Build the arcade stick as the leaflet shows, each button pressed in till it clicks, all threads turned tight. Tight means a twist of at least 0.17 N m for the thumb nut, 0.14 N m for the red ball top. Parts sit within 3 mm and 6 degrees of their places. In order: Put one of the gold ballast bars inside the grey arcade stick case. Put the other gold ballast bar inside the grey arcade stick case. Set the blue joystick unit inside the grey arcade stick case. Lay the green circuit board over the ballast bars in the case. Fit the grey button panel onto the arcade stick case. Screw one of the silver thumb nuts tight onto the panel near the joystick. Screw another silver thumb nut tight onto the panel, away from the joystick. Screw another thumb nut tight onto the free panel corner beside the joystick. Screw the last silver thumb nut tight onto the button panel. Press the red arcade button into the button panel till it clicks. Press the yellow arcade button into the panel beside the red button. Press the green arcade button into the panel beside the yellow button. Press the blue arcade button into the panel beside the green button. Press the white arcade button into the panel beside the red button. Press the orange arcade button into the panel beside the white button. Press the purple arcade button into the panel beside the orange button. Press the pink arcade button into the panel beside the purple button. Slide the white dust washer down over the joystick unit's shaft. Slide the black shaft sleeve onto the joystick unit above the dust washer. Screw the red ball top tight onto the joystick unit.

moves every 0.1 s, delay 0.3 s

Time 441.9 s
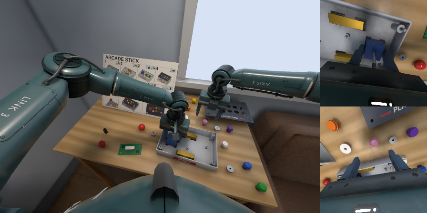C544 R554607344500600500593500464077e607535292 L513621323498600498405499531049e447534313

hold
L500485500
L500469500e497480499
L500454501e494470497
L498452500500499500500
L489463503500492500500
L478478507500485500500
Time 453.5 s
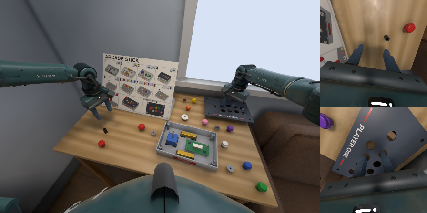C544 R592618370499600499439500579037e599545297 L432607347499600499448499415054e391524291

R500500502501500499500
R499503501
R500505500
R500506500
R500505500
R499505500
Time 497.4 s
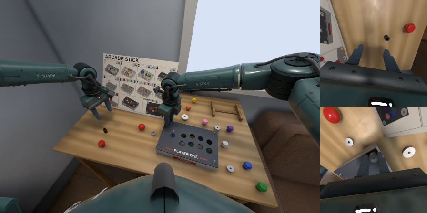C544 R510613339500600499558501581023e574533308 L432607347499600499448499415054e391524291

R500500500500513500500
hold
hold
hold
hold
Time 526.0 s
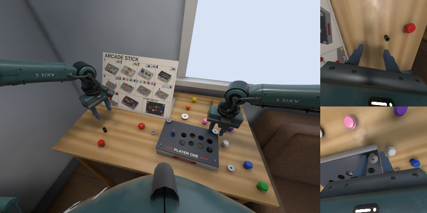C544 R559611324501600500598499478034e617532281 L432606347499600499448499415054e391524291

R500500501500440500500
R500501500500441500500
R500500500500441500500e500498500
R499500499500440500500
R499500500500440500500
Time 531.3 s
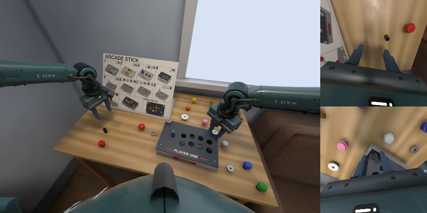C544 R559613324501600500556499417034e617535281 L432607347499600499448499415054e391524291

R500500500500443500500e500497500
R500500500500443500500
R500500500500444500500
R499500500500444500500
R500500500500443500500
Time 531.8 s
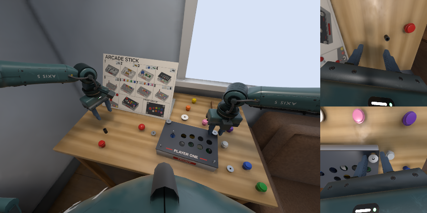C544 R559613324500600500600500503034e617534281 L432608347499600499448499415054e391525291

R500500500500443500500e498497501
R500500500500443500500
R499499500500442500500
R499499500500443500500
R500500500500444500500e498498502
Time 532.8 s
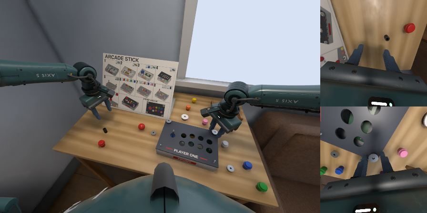C544 R559612324500600500454500589034e617532282 L432607347499600499448499415054e391524291

R500500500500552500500
R500500500500556500500
R500500501500557500495
R500500501500556500500e499499501
R501500501500557500500
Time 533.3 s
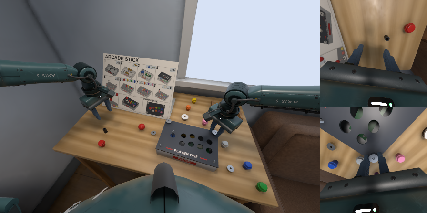C544 R559612324500600500445500583023e617533282 L432607347499600499448499415054e391524291

R501500501500556500500
R501500501500557500500
R501500501500557500500e499499501
R501500501500558500500
R500500500500493500500
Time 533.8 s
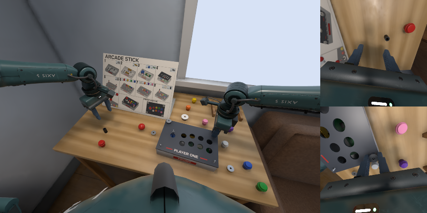C544 R559612324500600500541500591023e617533282 L432607347499600499448499415054e391524291

hold
hold
hold
hold
R500500500500504500492
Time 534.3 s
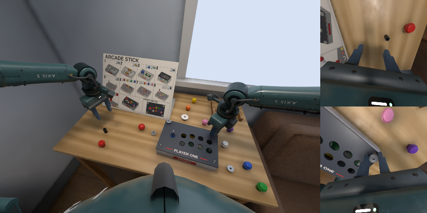C544 R559613324500600500578500563023e617534282 L432607347499600499448499415054e391524291

R500500500500510500500
R500500500500513500500
R500500500500513500500
R500500500500509500500
hold
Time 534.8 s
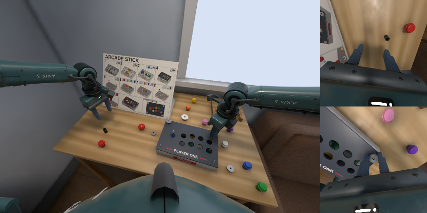C544 R559613324500600500579500561023e617534282 L432607347499600499448499415054e391524291

hold
R500500500500502500512
hold
hold
hold
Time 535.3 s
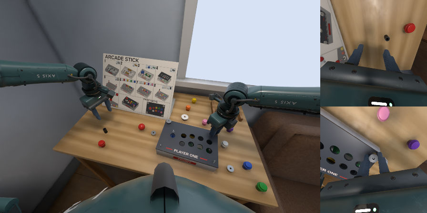C544 R559613324500600500586500551022e617534281 L432607347499600499448499415054e391524291

hold
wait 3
R500491500
R499481500500498500500
R491477501500489500500
R481479502500478500500
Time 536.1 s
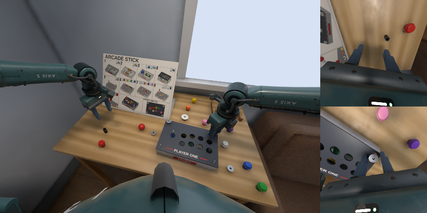C544 R559613324500600500587500549034e617534281 L432607347499600499448499415054e391524291

R463482504500468500500
R449485505500463499506e466490532
R441489507500462499500e458492536
R440492507500463500500e453494534
R440495507499465501500
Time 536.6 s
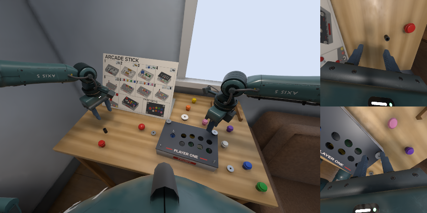C544 R554604324500600500575500566034e613530285 L432607347499600499448499415054e391524291

R440499507500466500500
R439505508500466500500
R440511507500466500500
R444520506500468501500
R452527505500471501500
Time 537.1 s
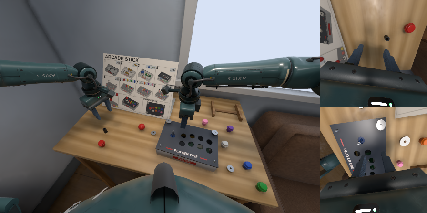C544 R524599328501600500518500598040e589528302 L432607347499600499448499415054e391524291

R466533504500476501500
R478534503501481501500
R490528502501488500500
R497520501500494500500
R500510501500498500500
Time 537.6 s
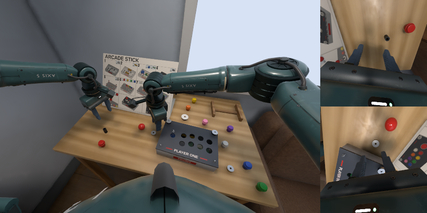C544 R494610330501600499459501591040e564537309 L432607347499600499448499415054e391524291

hold
hold
hold
R501507501
R501515501500500501500
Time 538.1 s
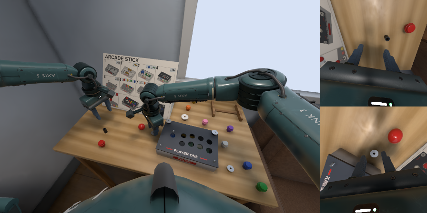C544 R491619331501600500448501586040e560542310 L432607347499600499448499415054e391524291

R500518500
R500515500500501500471
R500509500
R500504500
hold
hold
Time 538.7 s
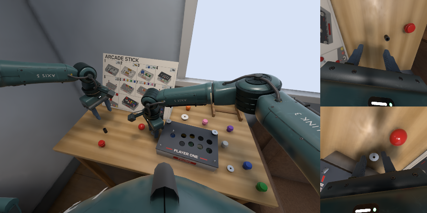C544 R491625331500600500449500586040e560546309 L432607347499600499448499415054e391524291

hold
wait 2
R500495500
R500487500500499500500
R500475499500496500500
R501465495500490500500
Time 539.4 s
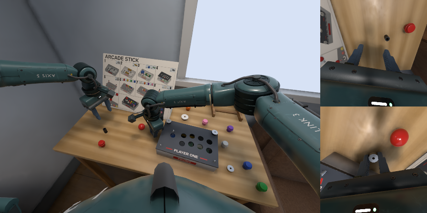C544 R491626331500600500449500586023e559546309 L432607347499600499448499415054e391524291

R504461488500482500500e512474500 Le500500500
R507463479500474500500e515475499
R512471467500466500500e522478497
R517481460500461500500
R517495461500463500500
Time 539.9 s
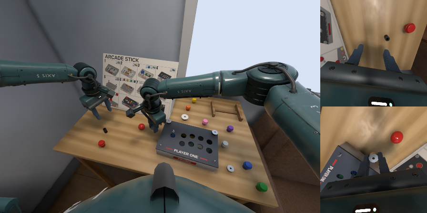C544 R492611328500600500434500575023e563538310 L432607347499600499448499415054e391524291

R513506468499469500500
R507513479499478499500
R503513490499487500500
R501509496
R501504499500499500500
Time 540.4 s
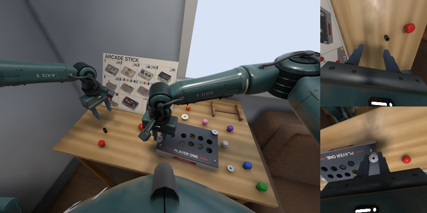C544 R500606310499600500403500523023e573532308 L432607347499600499448499415054e391524291

hold
hold
hold
R499500501
hold
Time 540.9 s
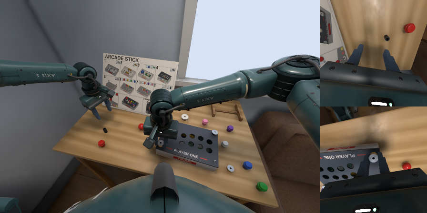C544 R500609308500600500401500516023e574534308 L432607347499600499448499415054e391524291

R499501501
hold
R500502500
R500503500
R500503500
R500503500
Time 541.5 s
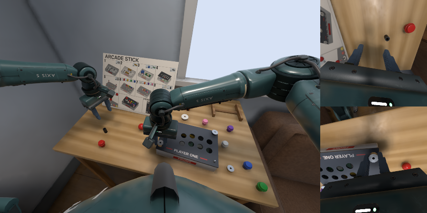C544 R500609309500600500401500516023e573534308 L432607347499600499448499415054e391524291

R500504500
R500505500
R500504500
R500503500
R500500500
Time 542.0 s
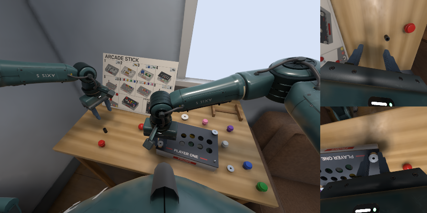C544 R500611309500600500401500516023e573535308 L432607347499600499448499415054e391524291

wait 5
R499500500500523500504
R499500501500547500500
R499500501500559501500
R499500501500560501500
R499500501500561500500
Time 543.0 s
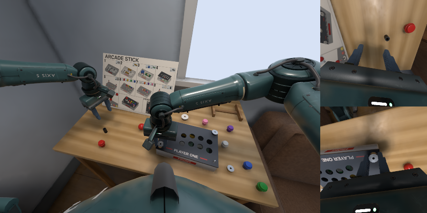C544 R500611309500600500404500527023e573535308 L432607347499600499448499415054e391524291

R499500501501560500500
R500500501501560500500e499499500
R500500501500560501500
R500500501500560500500
R500500501500560500500
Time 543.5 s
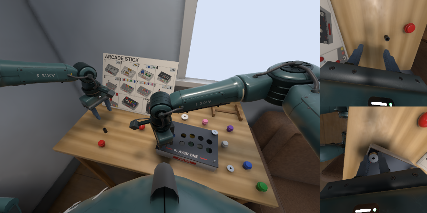C544 R500611309500600500476500597023e573537308 L432607347499600499448499415054e391524291

R500500501500560500500
R500500501501560500500
R501500501501560500500
R501500501500560500500e499500500
R501500501500560500500
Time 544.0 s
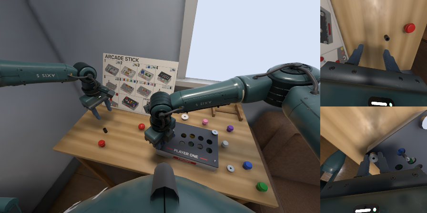C544 R500611309500600500573500568023e574538308 L432607347499600499448499415054e391524291

R501500501500561500500
R501500501500560500500
R501500501500556499500
R501500501500537499500
hold
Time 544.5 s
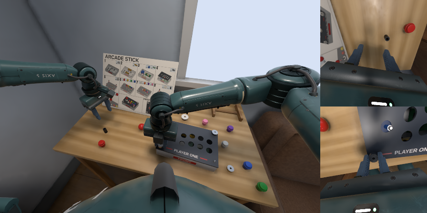C544 R500611309500600500595500469023e574540308 L432607347499600499448499415054e391524291

hold
hold
R500500500500477500511
R500500500500453500500
R500500500500441500500
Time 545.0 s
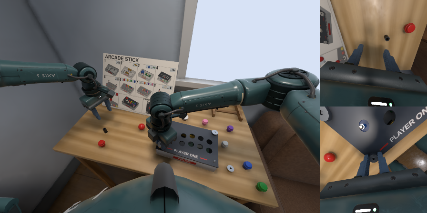C544 R500611309500600500566500424023e574541308 L432607347499600499448499415054e391524291

R500500500500440500500e497492501
R499500500500440500500
R499500500500440500500
R500500500500441500500
R500500500500441500500
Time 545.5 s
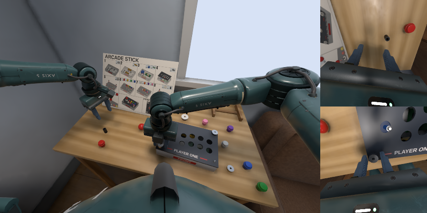C544 R500611309500600500597500477034e574540308 L432607347499600499448499415054e391524291

R500500500500440500500
R499500500500440500500
R500500500500441500500e500496500
R500500500500440500500
R500500500500441500500
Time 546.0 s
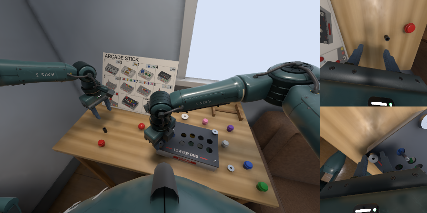C544 R500611309500600500558500581034e573538308 L432606347499600499448499415054e391524291

R500500500500441500500
R500500500500440500500e499495500
R500500499500440500500
R500500499500441500500
R500500500500441500500
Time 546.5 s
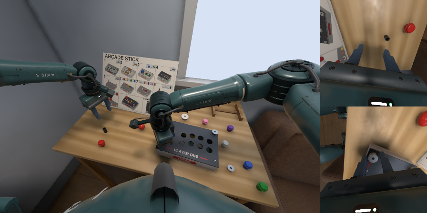C544 R500611309500600500458500591034e573537308 L432606347499600499448499415054e391524291

R500500500500441499500
R500500500500440499500
R500500500500441500500
R500500500500441500500e500496500
R500500500500440500500
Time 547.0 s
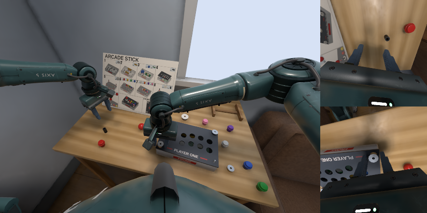C544 R500611309500600500400500507034e573535308 L432606347499600499448499415054e391524291

R500499500500447500485
R501500500500487500500
R500500500500530500500
R500500500500555500500
R500500500500560500500
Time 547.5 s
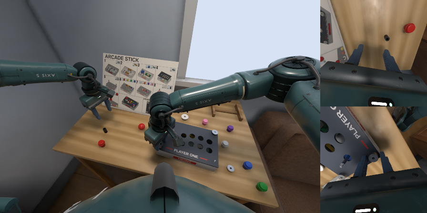C544 R500611309500600500442500419030e573535308 L432607347499600499448499415054e391524291

R499500500500560500494e500499500
R499500500500559500500
R499500500500559500500
R499501500500560501500
R499501501500561501500
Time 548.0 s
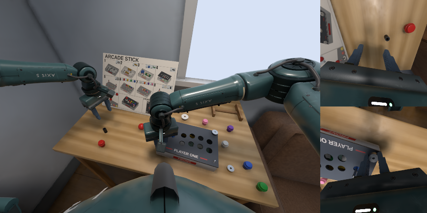C544 R500611309500600500401500486023e573535308 L432606347499600499448499415054e391524291

R499500501500560500500
R499500501500559500500
R499501501500560501500
R499501501501560501500
R499501501501559500500e500500501
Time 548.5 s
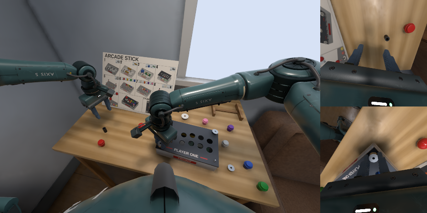C544 R500610309500600500439500579022e573535308 L432606347499600499448499415054e391524291

R500501501501560500500
R500501501501559500500
R500501501501560500500
R500501501501560500500e501502500
R500501501501560500500
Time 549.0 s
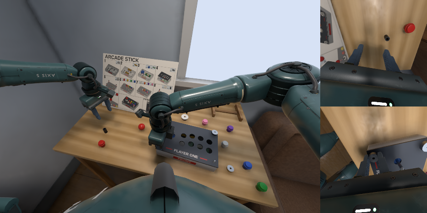C544 R500612309500600500539500592022e573538308 L432607347499600499448499415054e391524291

R500501501501560500500
R501501501501560500500
R501501501501560500500e500501500
R501501501500560500500
R501501501500556500500
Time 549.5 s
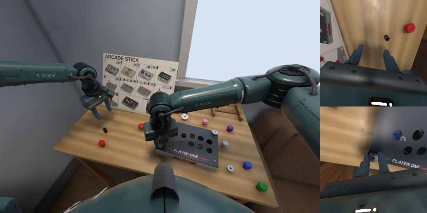C544 R500611309500600500599500511022e574539308 L432607347499600499448499415054e391524291

R501501501500537500500
hold
hold
hold
R501501501500477500512
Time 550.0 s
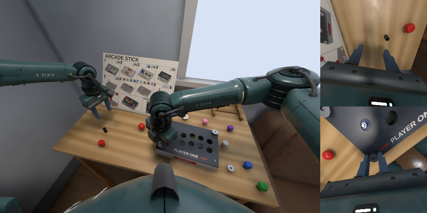C544 R500611309500600500569500428022e574540308 L432606347499600499448499415054e391524291

R501501501500453500500
R500500501500441500500
R499499500501440500500
R499500500501440500500e497492501
R500500500500440500500
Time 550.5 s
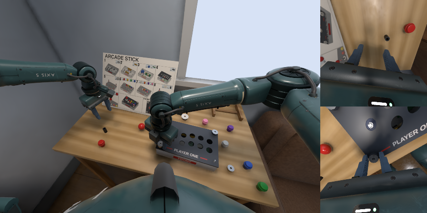C544 R500611309500600499585500448034e574540308 L432606347499600499448499415054e391524291

R500500500500441499500
R500500500500440500500
R500500500500441500500
R500500500500440500500
R499500500500441500500
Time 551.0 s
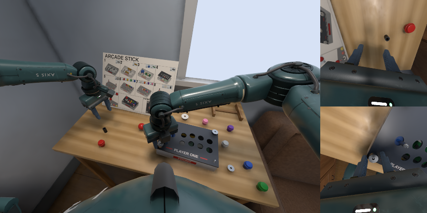C544 R500611309500600500587499550034e573538308 L432606347499600499448499415054e391524291

R499500499500440500500
R500500500500441499500e498496501
R500500500500441499500
R500500500500441500500
R500501499499440500500
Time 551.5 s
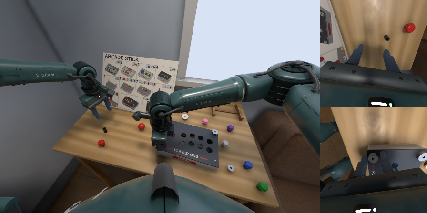C544 R500611309500600500499500600034e573537308 L432606347499600499448499415054e391524291

R500500500500441500500
R500500500500441500500
R501499500500440500500
R501499500500441499500
R500500500500440499500
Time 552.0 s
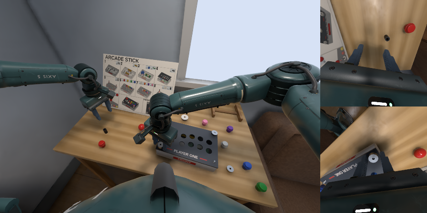C544 R500613309500600500413500548034e573537308 L432608347499600499448499415054e391525291

R500501499500440500500e498495500
R500500500500440500500
R500500500500448500484
R500499500500487500500
R500500500500530500500
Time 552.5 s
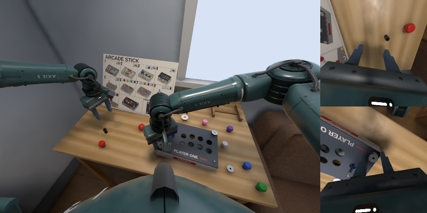C544 R500612309500600500410500456034e573536308 L432608347499600499448499415054e391525291

R500500500500555500500
R500500500500559500500
R500500500500560500493
R499500500500560500504e501499500
R499500500500561500500
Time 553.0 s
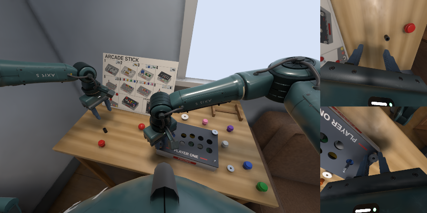C544 R500611309500600500416500446024e573535308 L432607347499600499448499415054e391524291

R499500500500560500500
R499500501500559501500
R499500501500559501500
R499500501501560500500
R499500501501560500500
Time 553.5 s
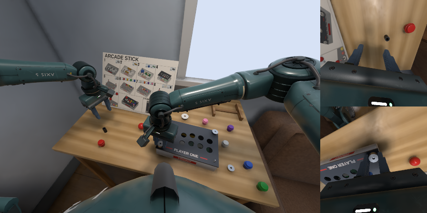C544 R500611309501600500412501548023e573535308 L432606347499600499448499415054e391524291

R499500501501560501500
R500500501501560501500e500501500
R500500501501560500500
R500500501500560500500
R501500501501559500500
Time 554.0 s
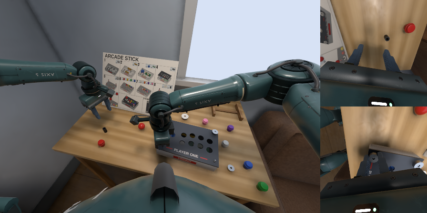C544 R500611309500600500498500600023e573537308 L432606347499600499448499415054e391524291

R501500501501559500500
R501500501501560500500e500500500
R501500501501560500500
R501500501500560500500
R501500500500560500500
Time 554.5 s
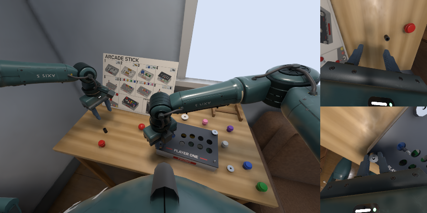C544 R500612309500600500581500559023e574539308 L432607347499600499448499415054e391524291

R501500500501560500500
R501500500501556500500
R501500500500535500500
R500500500500514500500
hold
